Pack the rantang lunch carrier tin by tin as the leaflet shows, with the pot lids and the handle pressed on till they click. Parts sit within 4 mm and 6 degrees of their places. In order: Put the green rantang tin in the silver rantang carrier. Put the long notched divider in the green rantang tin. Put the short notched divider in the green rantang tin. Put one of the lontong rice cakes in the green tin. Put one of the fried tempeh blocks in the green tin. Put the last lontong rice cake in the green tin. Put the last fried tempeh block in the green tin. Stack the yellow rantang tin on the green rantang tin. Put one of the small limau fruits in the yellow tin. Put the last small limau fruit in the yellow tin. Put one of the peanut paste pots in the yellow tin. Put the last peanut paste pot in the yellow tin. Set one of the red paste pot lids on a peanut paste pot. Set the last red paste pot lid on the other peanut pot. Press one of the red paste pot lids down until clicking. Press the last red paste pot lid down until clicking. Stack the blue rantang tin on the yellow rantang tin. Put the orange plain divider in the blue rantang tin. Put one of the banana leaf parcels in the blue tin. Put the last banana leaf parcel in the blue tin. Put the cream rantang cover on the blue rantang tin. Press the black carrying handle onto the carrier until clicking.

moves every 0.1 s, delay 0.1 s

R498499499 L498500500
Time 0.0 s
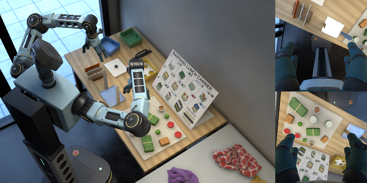C551 R492804495500600500416500554112t519434631i519566631m481566631r481434631e492759419 L431790559500600500584500446112t519566631i519434631m481434631r481566631e357748573

Lt500502499i500498499m500498499r500502499
Lt500510495i500490495m500490495r500510495
Lt500520489i500480489m500480489r500520489
R499500500 L499499499t500524484i500475484m500475484r500525484
Lt500519486i500479485m500479485r500521485
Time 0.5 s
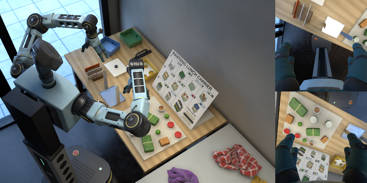C551 R491804495500600500416500554112t519434631i519566631m481566631r481434631e492759419 L431790559500600500584500446112t519584622i519418623m481418623r481582623e357748573

hold
hold
Li500498498m500498498r500502498
L498500500t500500501i500501500m500501500r500499500
L493507505500496500500t500487509i500513509m500513509r500487509
